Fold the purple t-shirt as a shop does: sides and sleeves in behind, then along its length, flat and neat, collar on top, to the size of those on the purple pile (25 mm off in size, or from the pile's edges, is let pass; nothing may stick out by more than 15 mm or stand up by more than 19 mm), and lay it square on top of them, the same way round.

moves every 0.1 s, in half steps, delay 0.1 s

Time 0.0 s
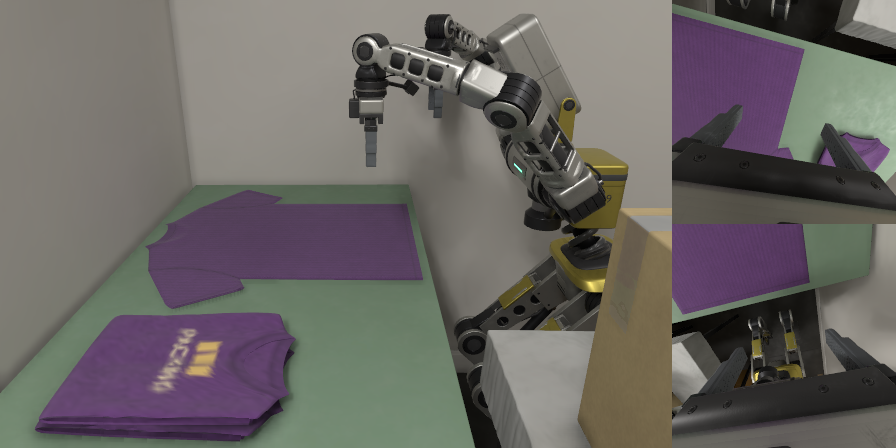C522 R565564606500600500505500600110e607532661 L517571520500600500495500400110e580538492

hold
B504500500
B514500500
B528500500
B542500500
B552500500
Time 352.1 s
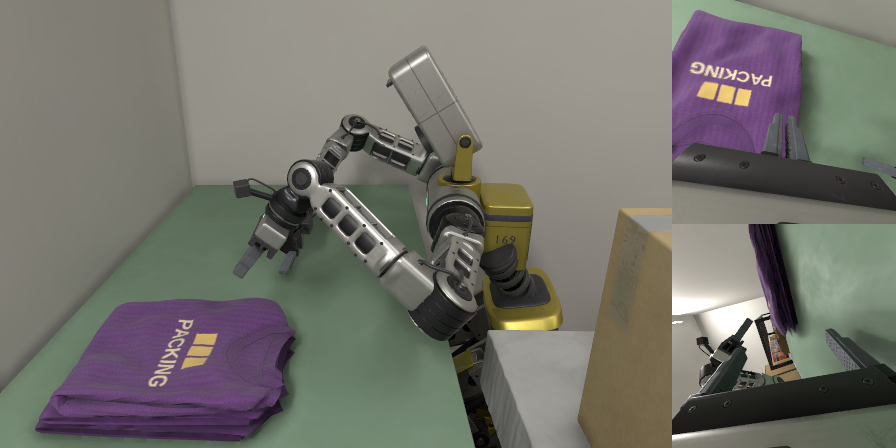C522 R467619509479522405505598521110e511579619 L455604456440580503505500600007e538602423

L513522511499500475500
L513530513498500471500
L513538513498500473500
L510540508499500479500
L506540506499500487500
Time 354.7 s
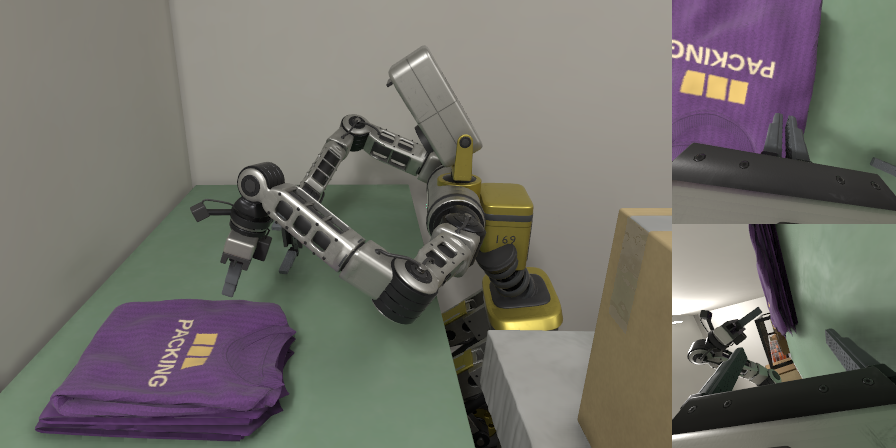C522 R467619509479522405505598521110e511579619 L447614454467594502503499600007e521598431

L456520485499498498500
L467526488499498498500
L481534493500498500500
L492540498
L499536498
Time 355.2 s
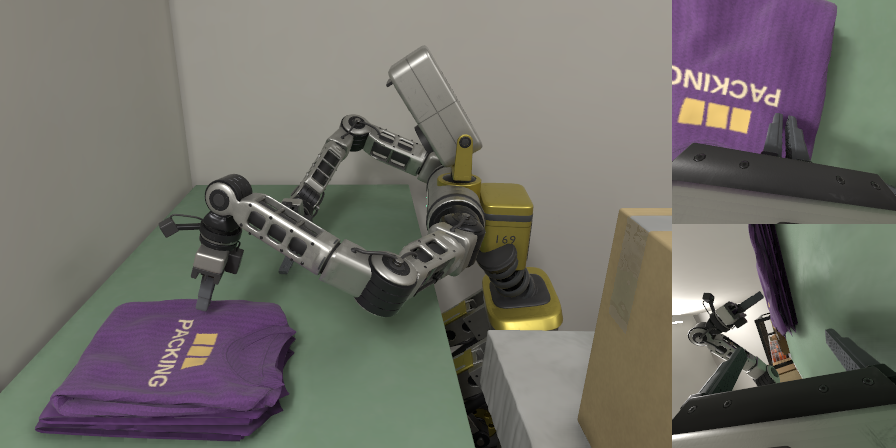C522 R467619509479522405505598521110e511579619 L438621451469595501502500600007e518600433

L501524497
L501514497
L499512498
hold
hold
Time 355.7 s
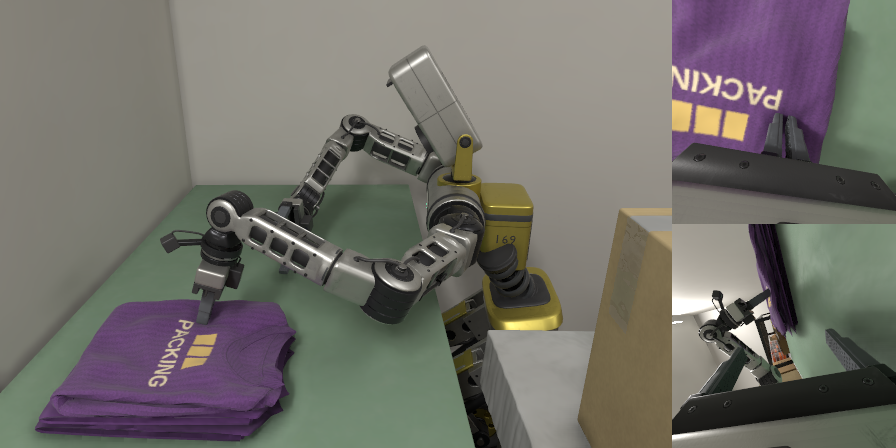C522 R467619509479522405505598521110e511579619 L438625450468595501502500600006e519601432

hold
L500502500
L500484500
L498466501
L495460503
L491464505
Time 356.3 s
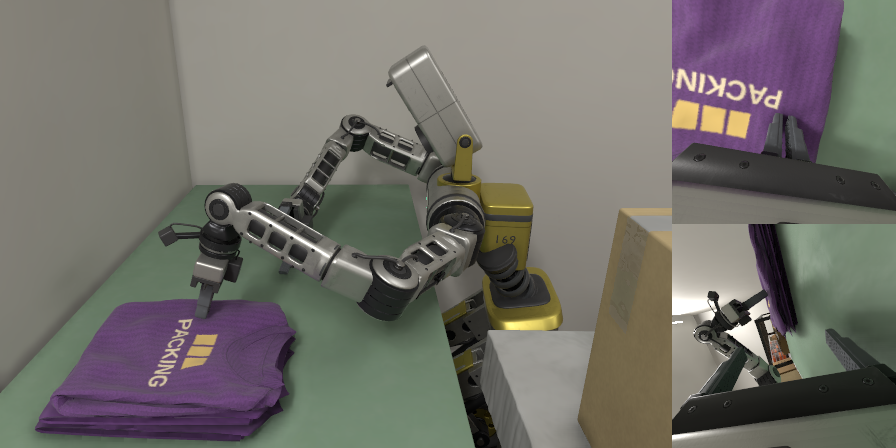C522 R467619509479522405505598521110e511579619 L437621451469595501502499600007e518600433

L482470513
L472474519
L464482525499498503500
L461490524
L459502525499498503500
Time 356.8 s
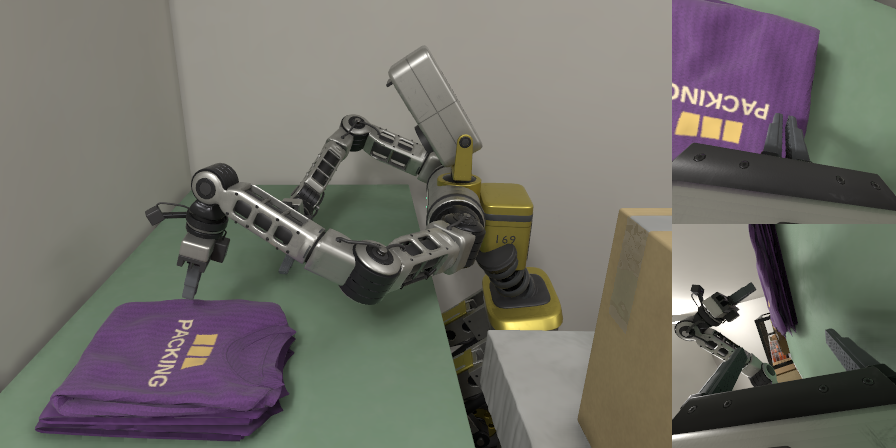C522 R467619509479522405505598521110e511579619 L431614455468595501501500600007e511596439

L460514527500498504500
L470522520
L480526513
L490534506
L495540503
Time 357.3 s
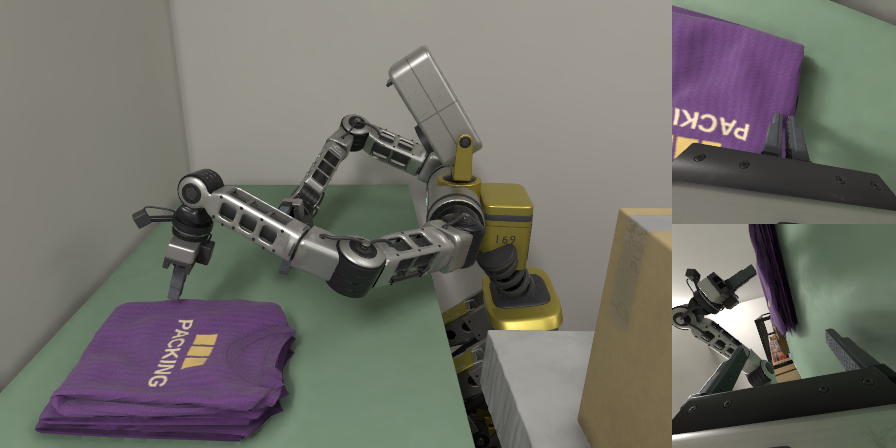C522 R467619509479522405505598521110e511579619 L423619460466594501500499600007e505596444

L499534498
L500524496
L501516495e509500492
L501510497
hold
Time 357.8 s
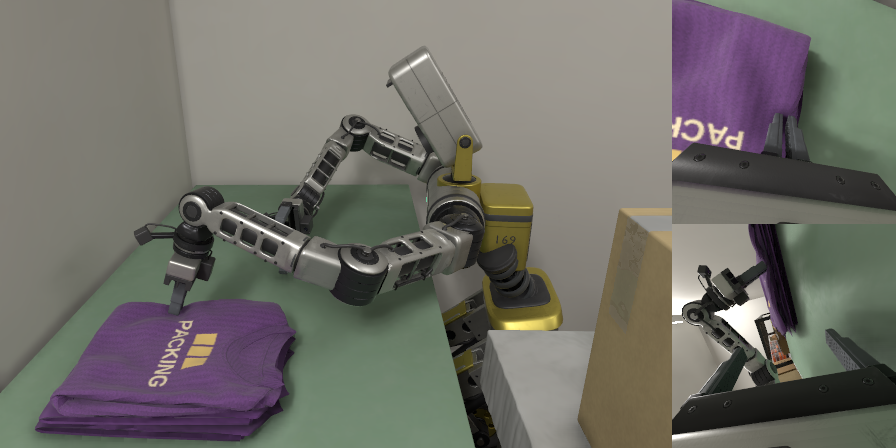C522 R467619509479522405505598521110e511579619 L422626460466594501500499600006e507599443

L499504498
hold
L499500498
L499482498
L497460499
L494454501
L488460500499498503500
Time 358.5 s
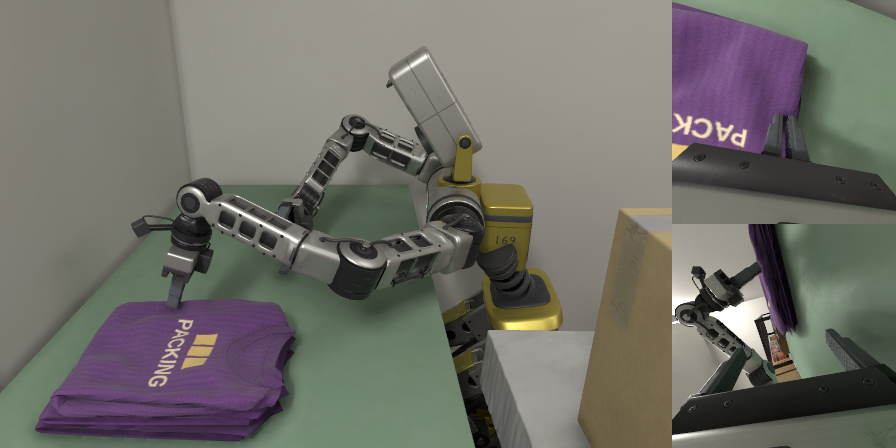C522 R467619509479522405505598521110e511579619 L422620460466594501500499600007e506597444

L474468500500496507500
L460474499499494510500
L452488499499494510500
L454500498499494510500
L470504497498496508500
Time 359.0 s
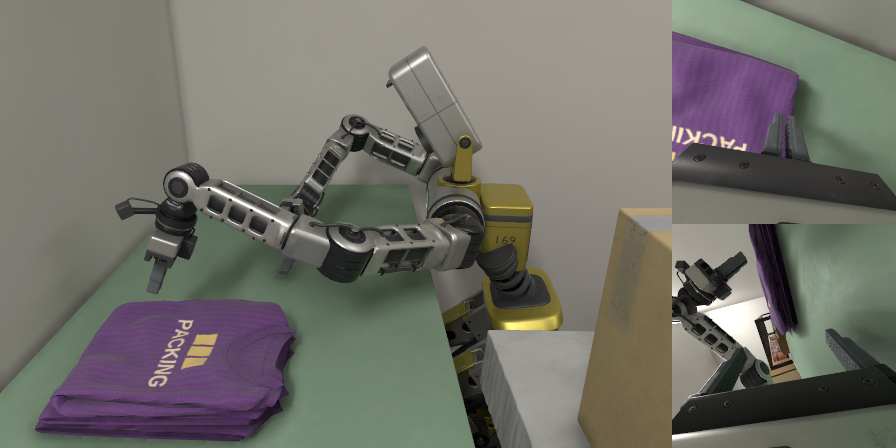C522 R467619509479522405505598521110e511579619 L412614459459591499495500600007e500592452

hold
hold
hold
L486512499500498504500
L476526498501496506500
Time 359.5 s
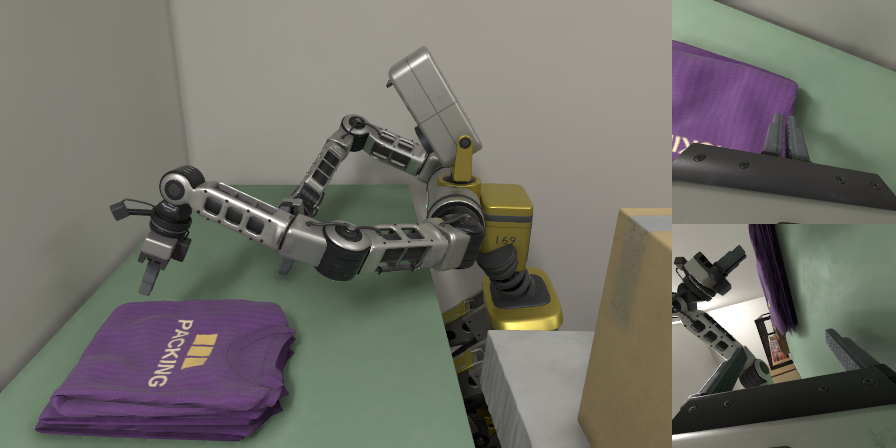C522 R467619509479522405505598521110e511579619 L410615459457590498494500600007e500593453

L481538500
L493542500
L498536501
L500524500
L500514500
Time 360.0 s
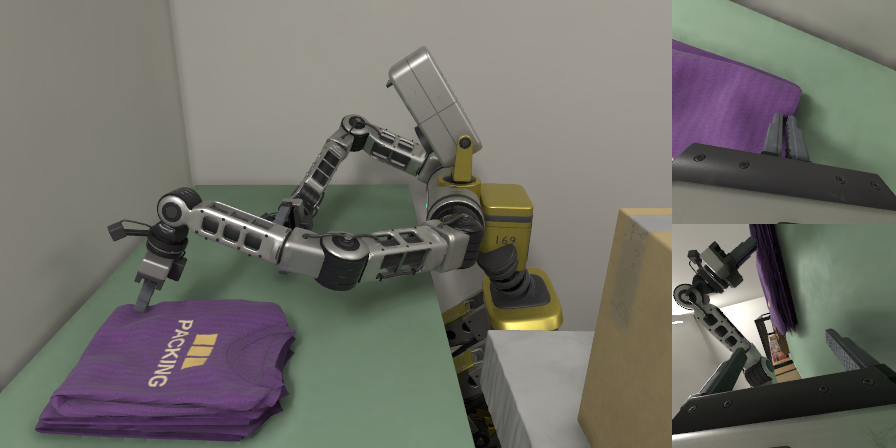C522 R467619509479522405505598521110e511579619 L407624459455589497493499600007e499597452

L500510500
L500508500
hold
hold
L499498498
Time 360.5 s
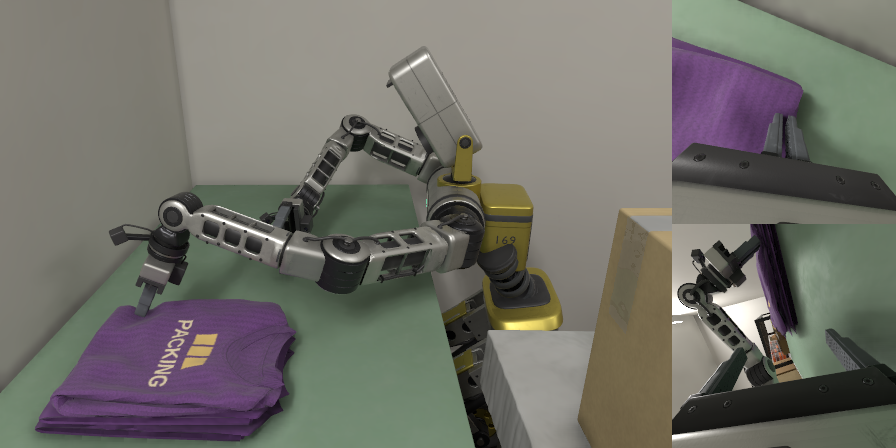C522 R467619509479522405505598521110e511579619 L407626459455589497493499600007e500598451

L504476495
L510452489
L516450483
L518462480
L524472474
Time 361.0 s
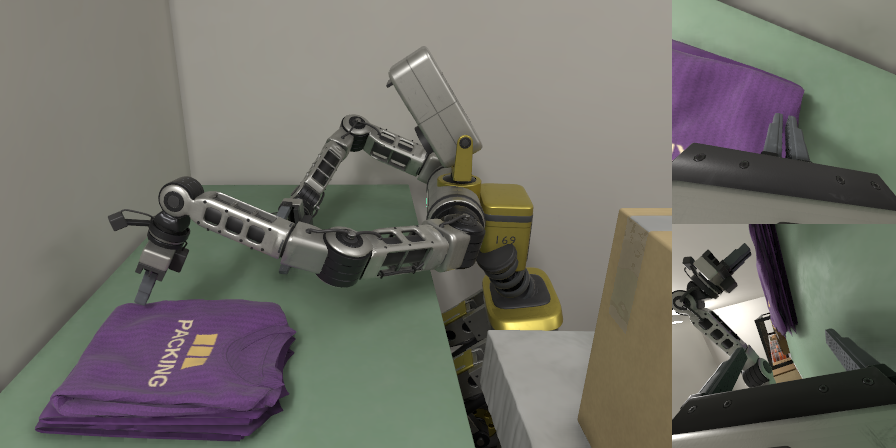C522 R467619509479522405505598521110e511579619 L409617456455589497493499600007e500595451

L531476467499498498500
L538478458
L542480453
L546484449502498499500
L548486447501498497500
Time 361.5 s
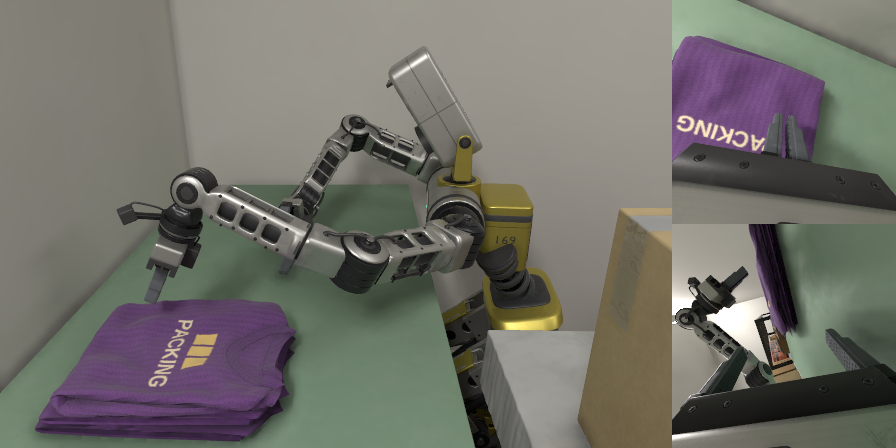C522 R467619509479522405505598521110e511579619 L420611444456590497491499600007e509594442

L549488446501498497500
L551490445499498498500
L550492444499496498500
L547494446
L548500447501498497500
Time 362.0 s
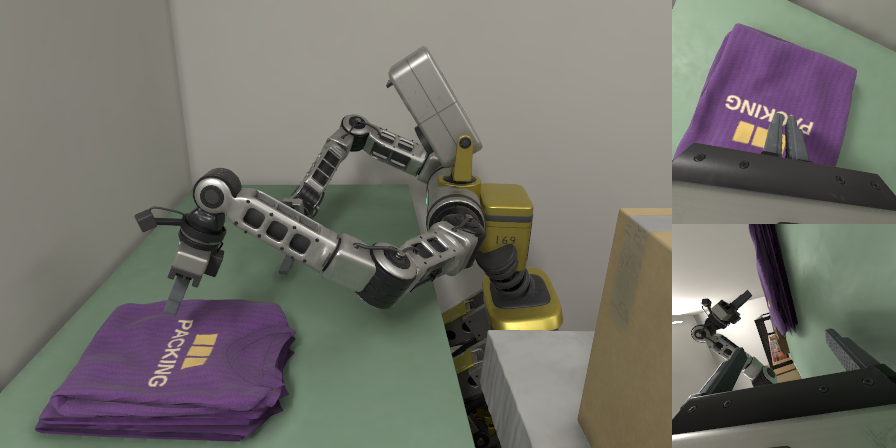C522 R467619509479522405505598521110e511579619 L432608431457590495489500599007e517595434

L548504447
L549504446501498497500
L551506445
L551510445500498500500
L550512444501496497500
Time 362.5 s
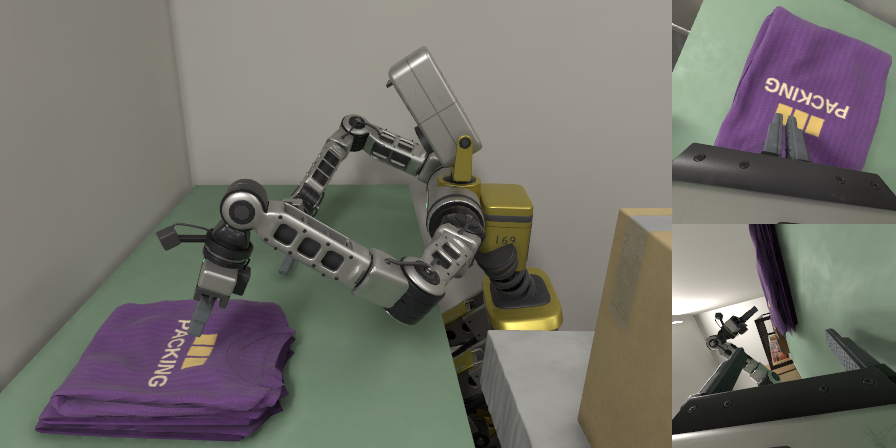C522 R467619509479522405505598521110e511579619 L447610415458591495487500599007e530599426

L549514446
L544516450
L540520454500498500500
L536522459
L531522467
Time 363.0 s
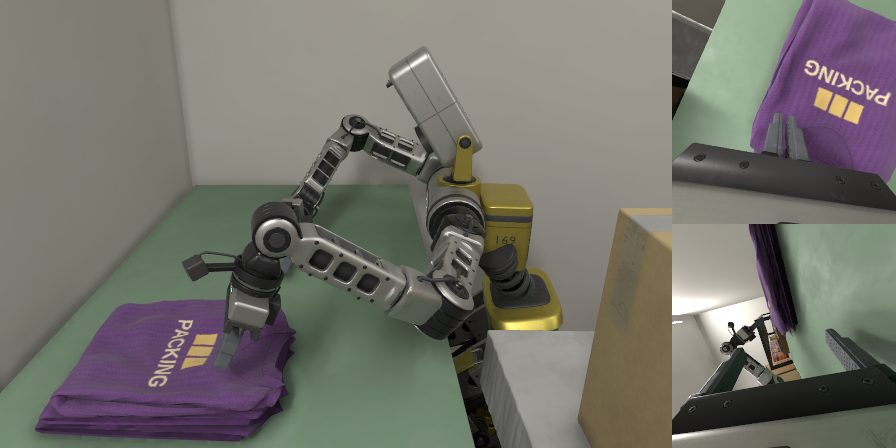C522 R467619509479522405505598521110e511579619 L457614403459591494485499599007e537602423

L524526474
L517538482
L512548488
L506542491
L502526496
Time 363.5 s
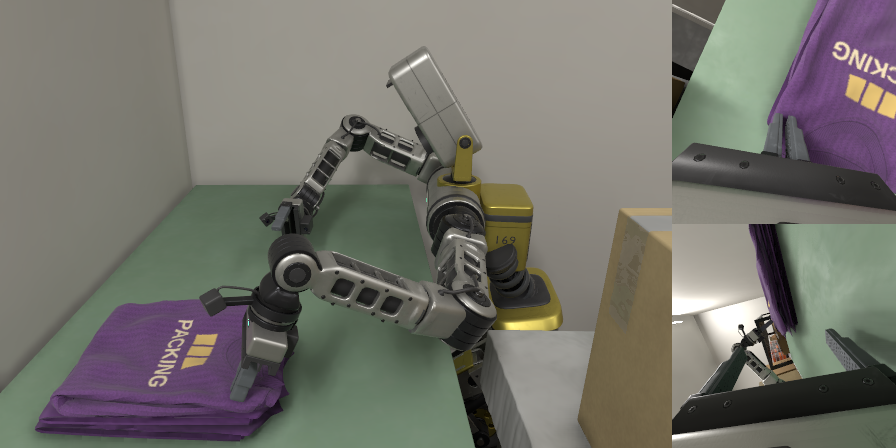C522 R467619509479522405505598521110e511579619 L463624397459591494485500599007e545606421

L500514500
L500510500
L500508500
hold
hold
L500500500
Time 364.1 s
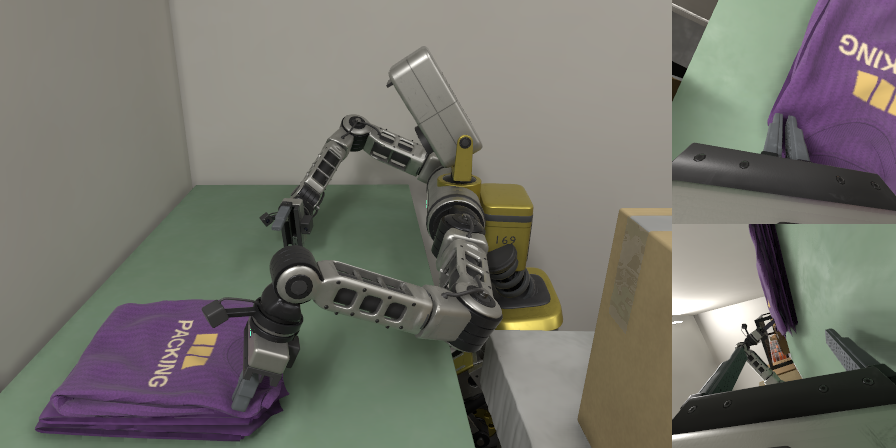C522 R467619509479522405505598521110e511579619 L463626397459591494485500599007e548606420

L500484500
L500464500
L500452500
L498450501
L499450503499500503500
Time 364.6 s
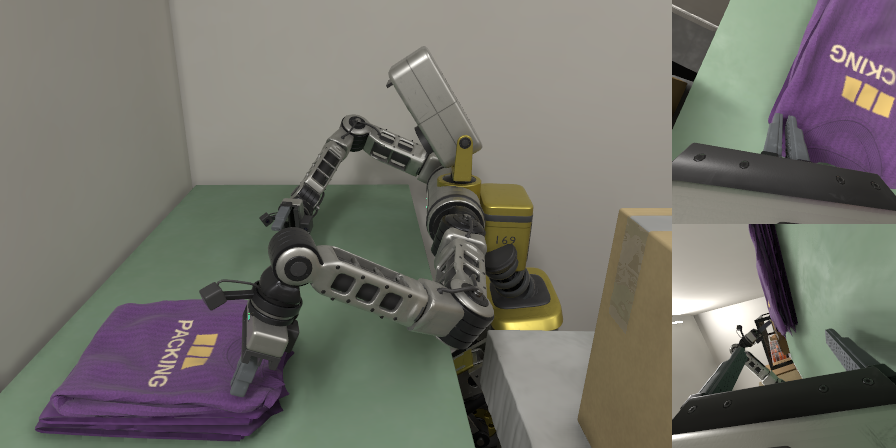C522 R467619509479522405505598521110e511579619 L463618397459591494485499599007e544605421

L499450505498500508500
L499450510498502515500
L499450514498502520500
L499452517497502523500
L498454520496502524500
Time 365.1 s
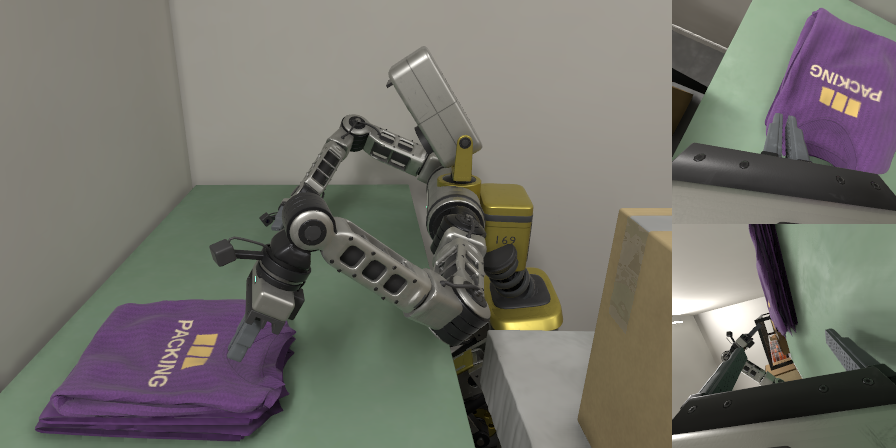C522 R467619509479522405505598521110e511579619 L462604400447584493487499599007e544604421

L501456521496504521500
L501456521497504518500
L502460522499504517500
L505462527499504514500
L504464530499504514500
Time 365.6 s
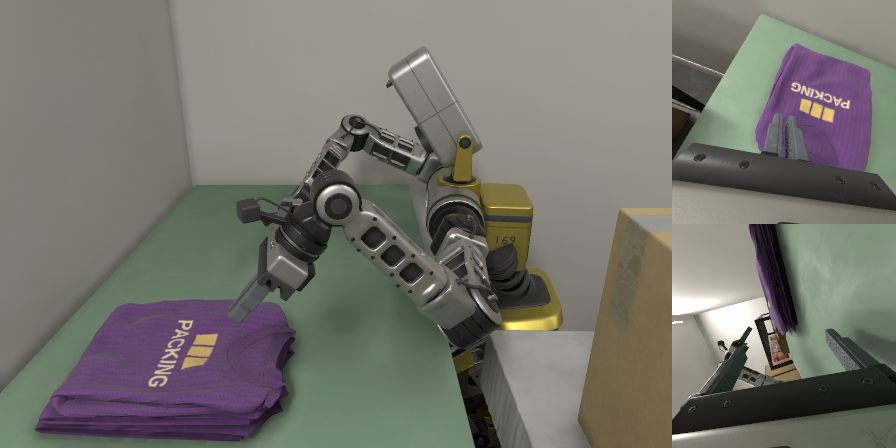C522 R467619509479522405505598521110e511579619 L463593405434574493490500599007e547605420

L505466532499504514504
L507470531498504513504
L507474531499504510496
L503486520
L501496506
